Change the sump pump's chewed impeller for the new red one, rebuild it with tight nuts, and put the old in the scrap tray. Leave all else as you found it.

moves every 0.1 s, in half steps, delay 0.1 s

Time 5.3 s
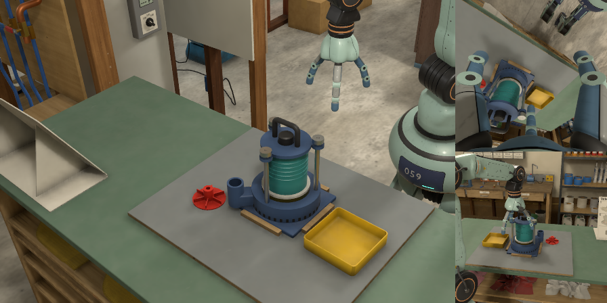C535 R561670549500600500574500433142t500418647i571541647m429541647e641595581

hold
R500496500
R500484500e500486500
R500468500e500468502
R498456498e500458502
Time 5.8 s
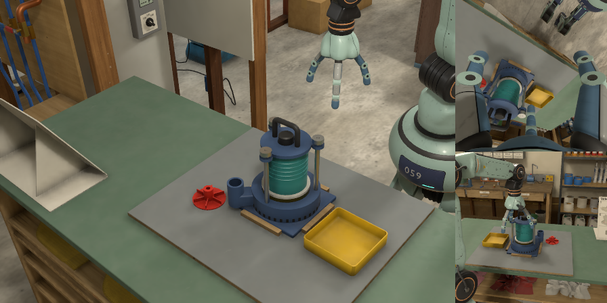C535 R561666549500600500574500433142t500418647i571541647m429541647e641592581

R498448498e500458502
R500448500e500458502
R500454500e500456502
R500458500e500456502
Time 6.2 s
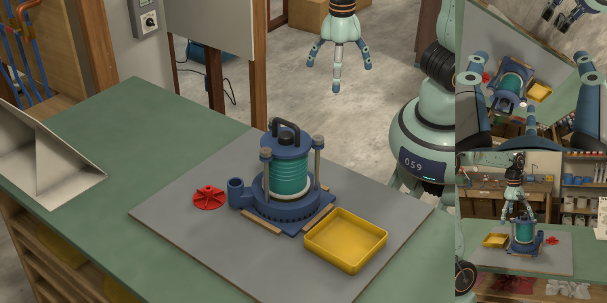C535 R561656549500600500574500433142t500418647i571541647m429541647e641585581

R498458498e500456502
R498458498e500456502
R500462500e500454502
R500466500e500452502
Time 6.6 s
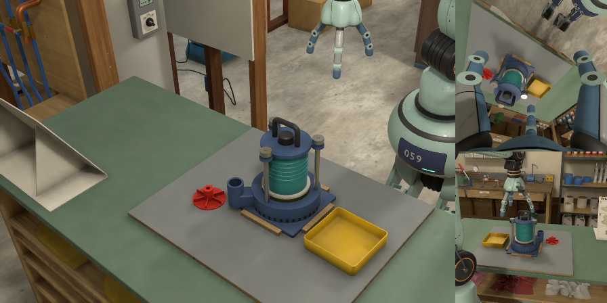C535 R560646549500600500574500433142t500418647i571541647m429541647e641573581

R500474500e498452502
R500486500e498466502
R502500502
hold
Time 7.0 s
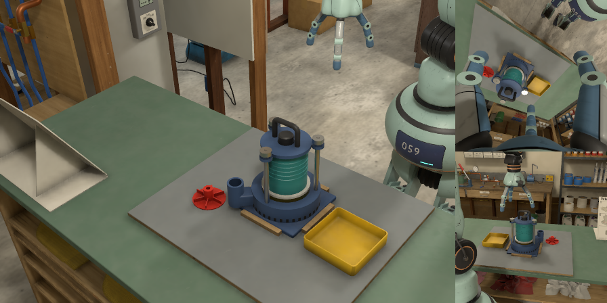C535 R560643548500600500574500433142t500418647i571541647m429541647e640566581

hold
hold
hold
B504499500
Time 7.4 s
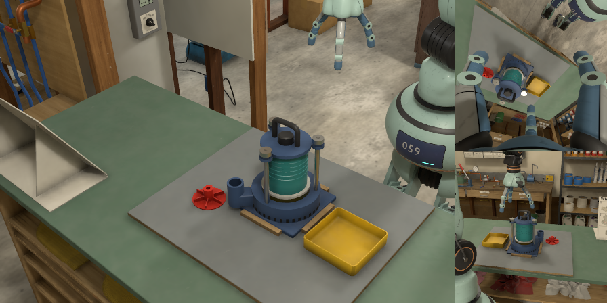C535 R561643549500600500574500433142t500418647i571541647m429541647e640567581

B513496500
B521493500
B521493500
hold
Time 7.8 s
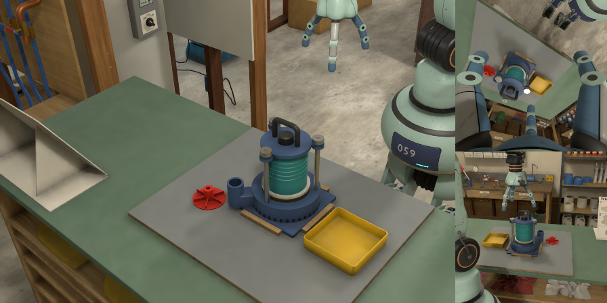C535 R554643545500600500574500433142t500418647i571541647m429541647e634567578

hold
hold
hold
hold
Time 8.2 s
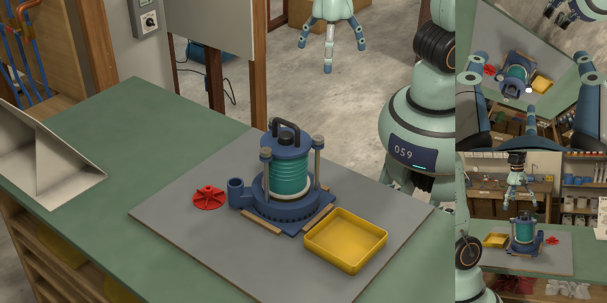C535 R555643546500600500574500433142t500418647i571541647m429541647e633567577

hold
hold
hold
hold
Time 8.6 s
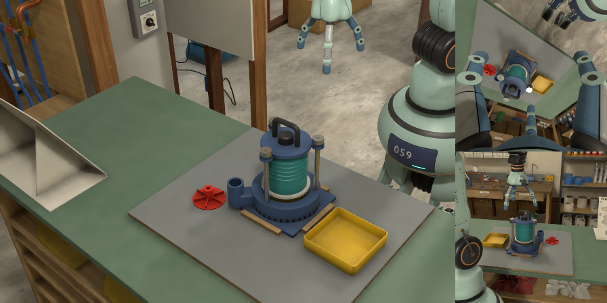C535 R554643545500600500574500433142t500418647i571541647m429541647e633567578

hold
R494502478500506500500t500507500i494497500m506497500
R488506456500512500500t500512500i490494500m510494500
R479510430500518500500t500511500i490494500m510494500
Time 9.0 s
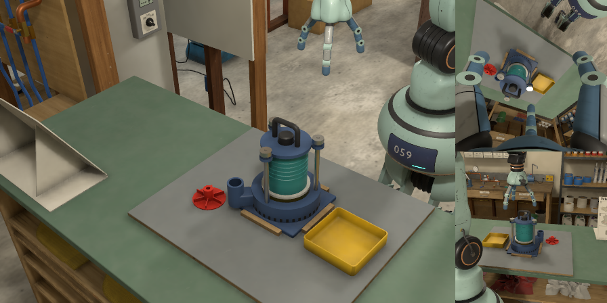C535 R553643542500600500572500430140t500422647i568539647m432539647e633567577

R473514410500524500500t500509499i491495499m509495499
R471520398498526500500t500506500i491495500m509495500
R469524396498528502500t500505500i490495500m510495500
R469530398498530502500t500505500i490494500m510494500
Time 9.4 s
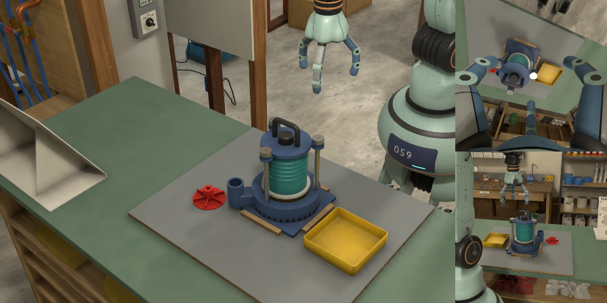C535 R548647522500600501558500419114t500434647i556532647m444532647e621568571

R471536400498532500500t500507500i490494500m510494500
R475542410498532500500t500508500i490494500m510494500
R479546424498534500500t500508500i490494500m510494500
R486542452498530500500t500508500i490494500m510494500
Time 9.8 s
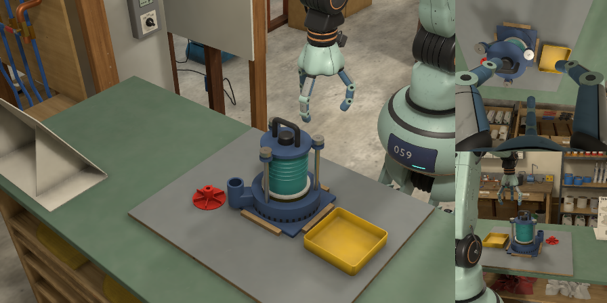C535 R542655502500600501537501407090t500442647i544525647m456525647e608574559

R492530478498522502500t500508500i490494500m510494500
R498514494t500509500i489494500m511494500
Rt500510500i489494500m511494500
R500500500t500512500i494497500m506497500
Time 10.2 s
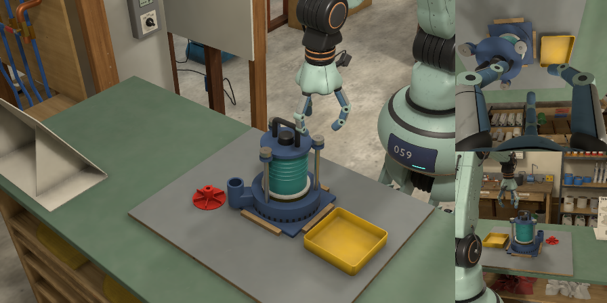C535 R541660497500600500525500403066t500452647i532519647m468519647e604577554

Rt500512500i495497500m505497500
Rt500512500i497498500m503498500
Rt500504499i493496498m507496498
Rt500517494i476486489m524486489
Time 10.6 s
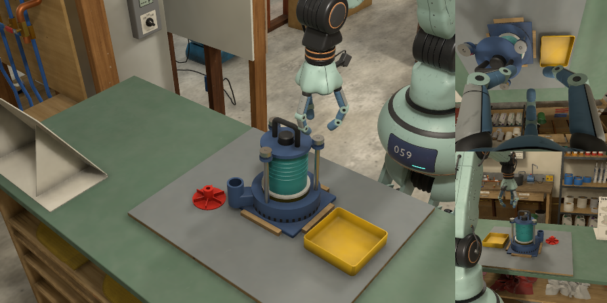C535 R541660497500600500525500403045t500467647i525515647m475515647e604577554

Rt500505499i494496498m506496498
Rt500518494i483490491m517490491
Rt500496503i513507505m487507505
R500502500i512507505m488507505
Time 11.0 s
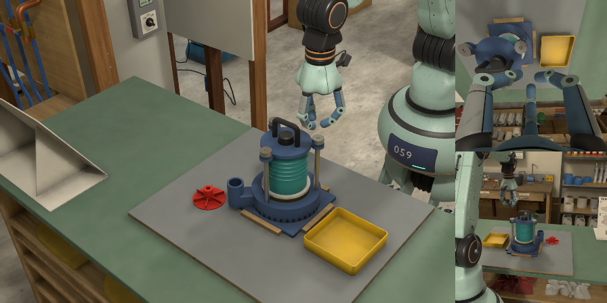C535 R541660497500600500525500403014t500479643i511506641m489506641e604577554

R500514500
R500526500
R500540500
R500550500
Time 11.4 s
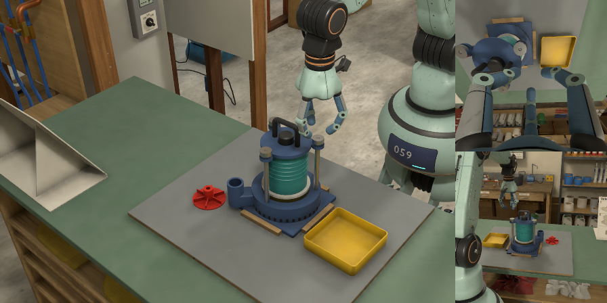C535 R541664497500600500525500403040t500471646i524514647m476514647e603577553

R500552500
R498548500
R498536500
R500522500
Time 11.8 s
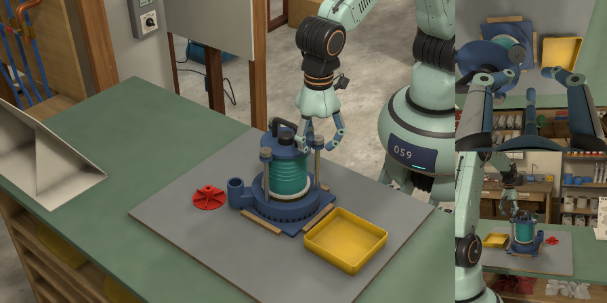C535 R541676497500600500525500403041t500471646i525514647m475514647e601579551

R502514500
R504510500
R522504500
R542500500
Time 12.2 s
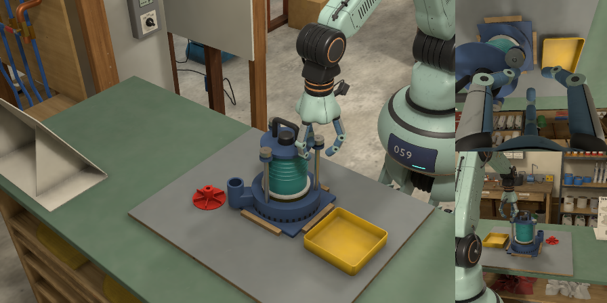C535 R542678497499600500525500403041t500471646i525514647m475514647e601579551

R554500510
R552500526500502498500
R528500538t500493502
R496500540
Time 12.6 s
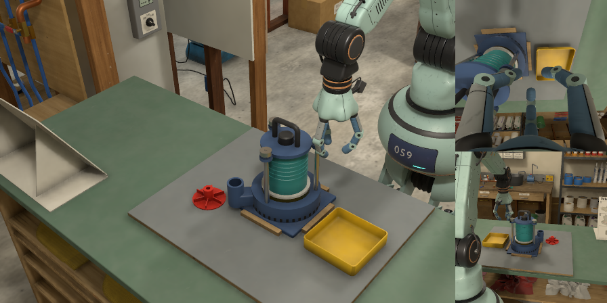C535 R552678501500600500525500403041t500472646i525514647m475514647e607575555

R470500522t500499501
R456500504
R450500488t500501500
R448500478
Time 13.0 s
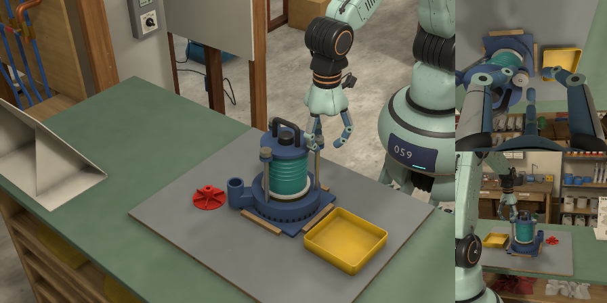C535 R545678504500600500524500403045t500466648i525514647m475514647e605576555

R472502466t500507498
R502500462
R528498474t500501500
R544500492
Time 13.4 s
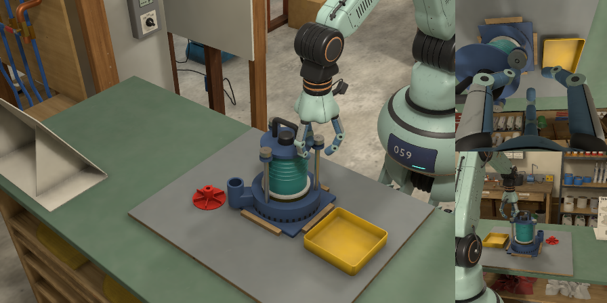C535 R542678497500600500525500403041t500472646i525514647m475514647e600579551

R552500510
R552500526t500495501
R528502538t500492502
R498500540
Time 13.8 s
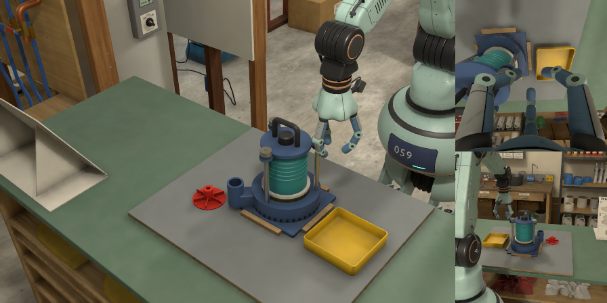C535 R551678500500600500525500403040t500473646i525514647m475514647e606576554

R472500522t500499500
R456500504
R448500490
R450500478t500505499
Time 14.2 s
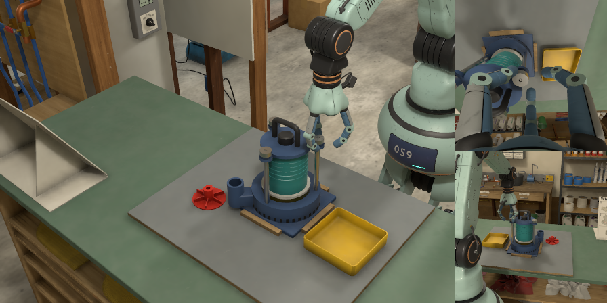C535 R545678504500600500524500403045t500466648i525514647m475514647e605576555

R472502466t500507499
R500502462
R528500474t500501500
R546498492
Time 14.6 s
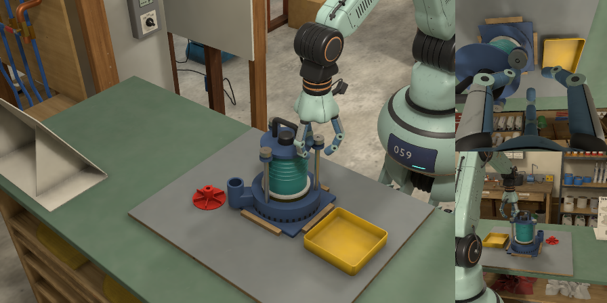C535 R542678497500600500525500403040t500472647i525514647m475514647e601579551

R554498510
R550500526t500495501
R528502538t500492502
R500500540
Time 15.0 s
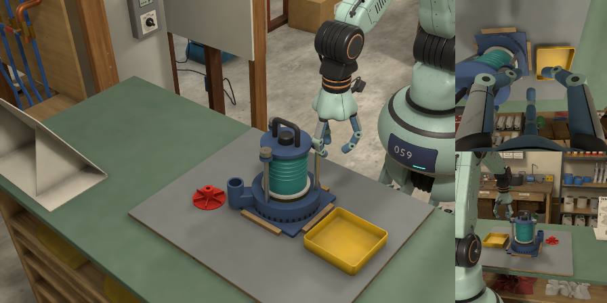C535 R551678500500600500525500403040t500473646i525514647m475514647e606576554

R472500522t500499500
R454500504
R448500490
R450500478t500505499
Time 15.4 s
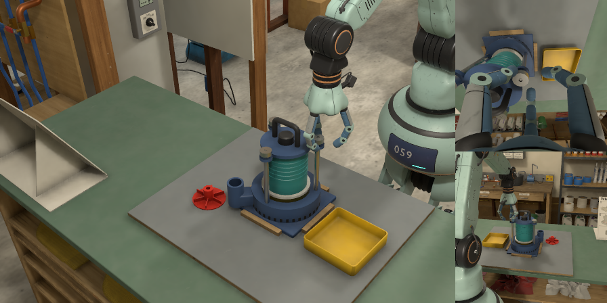C535 R544677504500600500524500403045t500466648i525514647m475514647e603577554

R472502466t500507499
R502502462
R530500474t500501500
R546498492t500499500
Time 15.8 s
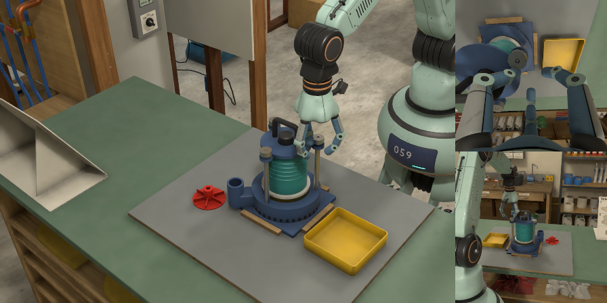C535 R542678497500600500525500403040t500472647i525514647m475514647e600579551

R552498510
R550500526t500495501
R526502538t500493502
R498500540
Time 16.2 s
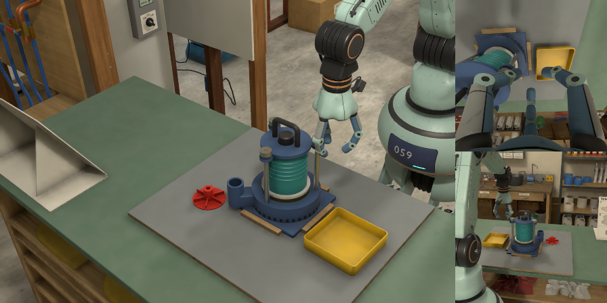C535 R551678500500600500525500403040t500472646i525514647m475514647e606576554

R472500524t500499501
R456500504t500501500
R448500488
R450502478
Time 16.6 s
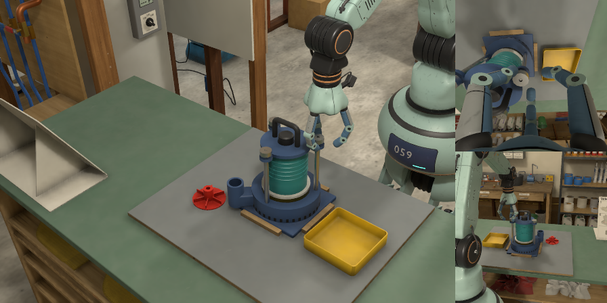C535 R544677504500600500524500403045t500466648i525514647m475514647e603577554

R472502466t500507498
R502500462
R530498474t500501500
R546500492t500499500
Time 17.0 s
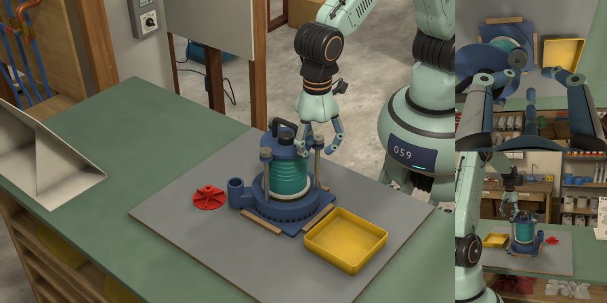C535 R542678498500600500525500403040t500472646i525514647m475514647e600579551

R552500510
R550500526
R528502538t500492503
R498500540
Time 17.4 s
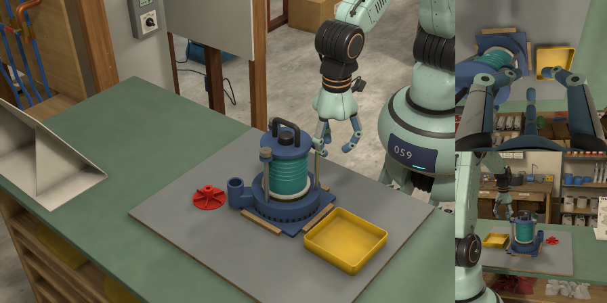C535 R551677500500600500525500403040t500473646i525514647m475514647e606576554

R472500522t500499501
R456500502
R448500490t500502499
R448500482
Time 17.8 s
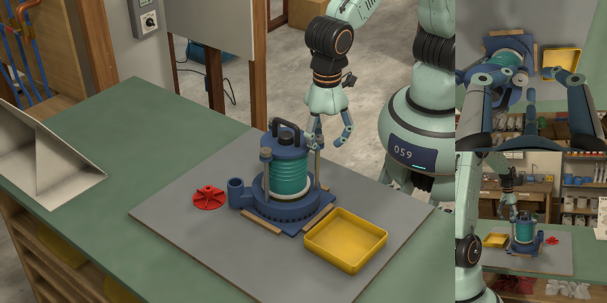C535 R544677504500600500524500403045t500465648i525514647m475514647e603577554

R468502484t500507498
hold
Rt500501500
Rt500499500
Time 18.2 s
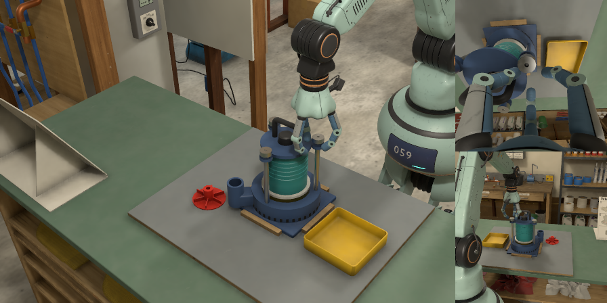C535 R540677502501600500525500403041t500472646i525514647m475514647e600579553

R500500496
R504500480
R510500468
R528500476
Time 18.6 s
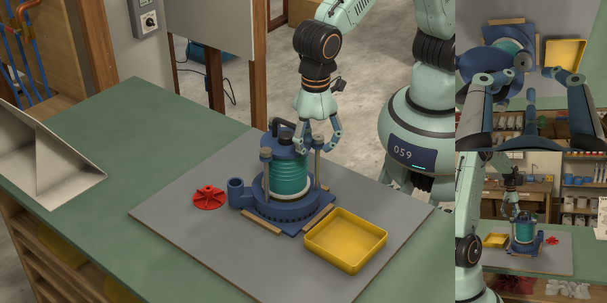C535 R541677498500600500525500403041t500471646i525514647m475514647e600579551

R544500492
R554500510
R552500528
R528502538t500493503
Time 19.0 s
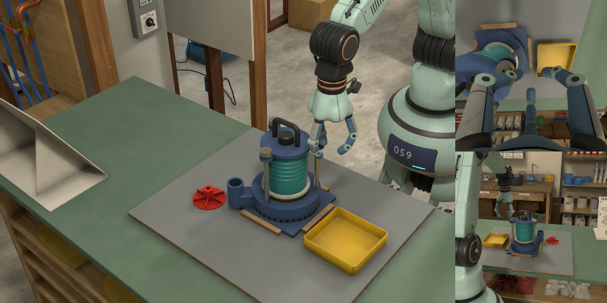C535 R551677499500600500525500403039t500474645i525514647m475514647e606576554

R498500540t500495502
R470500522t500499501
R456500504t500501500
R450500490t500501499
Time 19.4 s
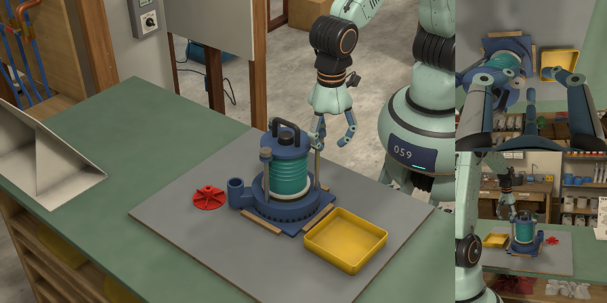C535 R548677505501600500525500403043t500468648i525514647m475514647e607575556

R450502478t500505498
R472502464t500507498
R500500460
R528498476t500501500
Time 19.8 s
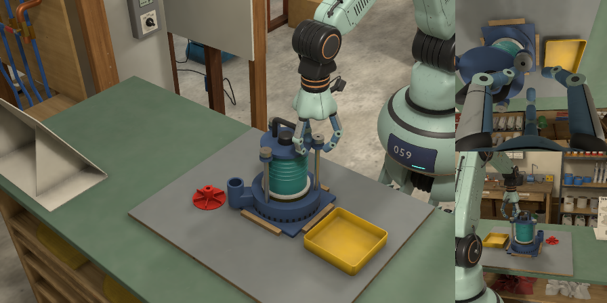C535 R540677499501600500525500403041t500471646i525514647m475514647e600579552

R546500494t500499500
R552500510
R550500526t500495502
R528502538t500492503
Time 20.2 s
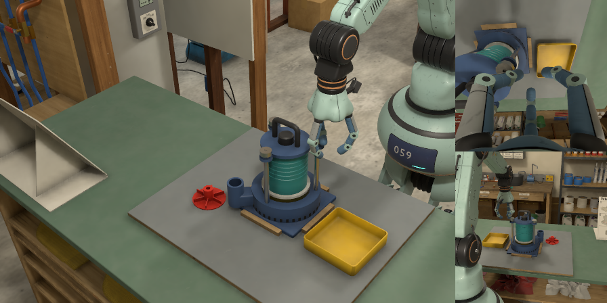C535 R550677499500600500525500403039t500475645i525514647m475514647e606576554

R500500540
R472500522t500499500
R454500504
R448502490t500502499
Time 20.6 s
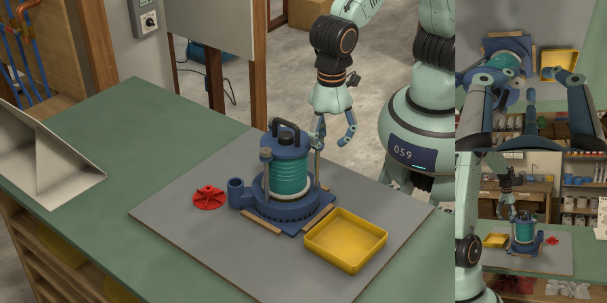C535 R548677505501600500525500403043t500468647i525514647m475514647e607575556

R450502478
R472500466t500507499
R502500462t500504499
R530500474t500501500
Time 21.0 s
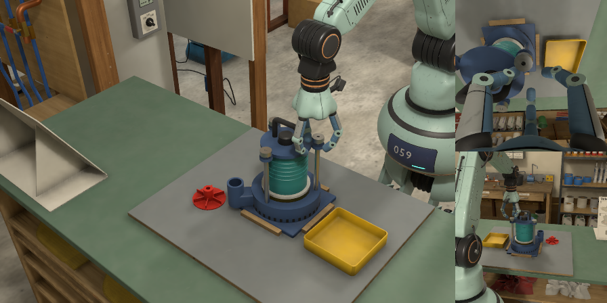C535 R541677498501600500525500403041t500472647i525514647m475514647e600579551

R546500492t500499500
R552500510
R550500526
R528500538t500492502
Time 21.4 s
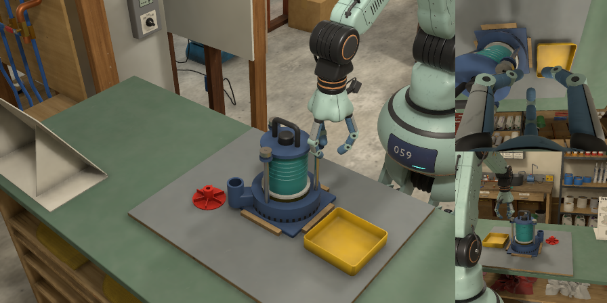C535 R549677498500600500525500403038t500476645i525514647m475514647e605577553

R498500540t500494502
R472500524t500499501
R456500504t500501500
R450500488
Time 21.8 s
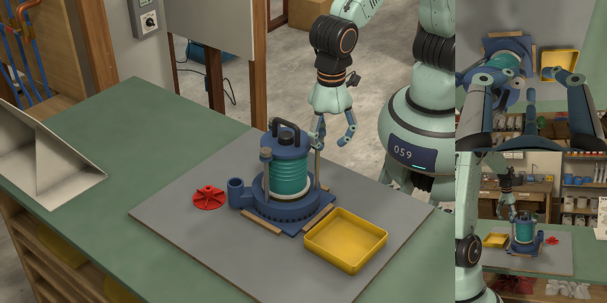C535 R548677505501600500525500403043t500468648i525514647m475514647e607575556

R450502482t500505499
R472502498t500507498
R498500520
R518498530t500501500
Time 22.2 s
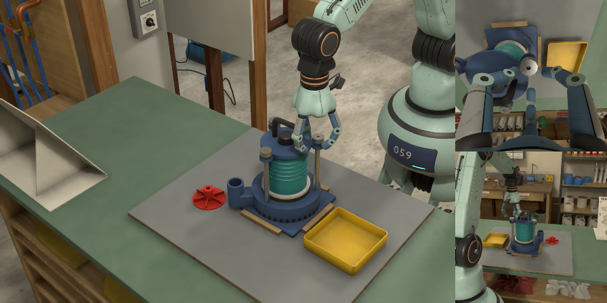C535 R540677504501600500525500403041t500471647i525514647m475514647e601578553

R526500526500504502500t500505500i494497500m506497500
R516502512500524500500t500511501i489494500m511494500
R506500502500544500500t500507500i494497500m506497500
R500500500500534500500t500504498i494496497m506496497
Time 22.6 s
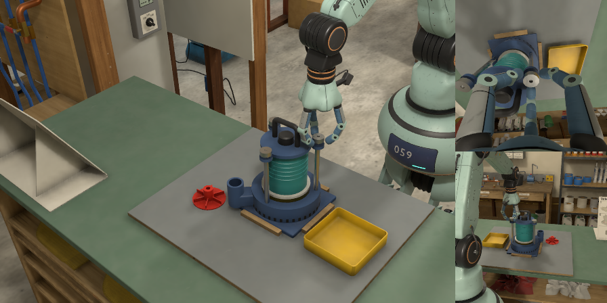C535 R544677508500600500508500400025t500479647i518510647m482510647e605575557

Rt500507496i491494495m509494495
Rt500509496i490494495m510494495
hold
Rt500505499i495497498m505498498
hold
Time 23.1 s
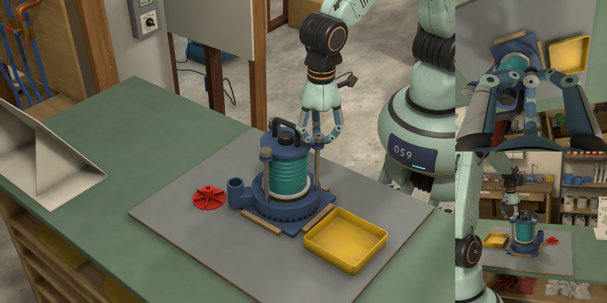C535 R544677508500600500503500400022t500481646i516510646m484509646e605575557

hold
R500500500502456500500
R500498500502412500500
R500498500500396500500
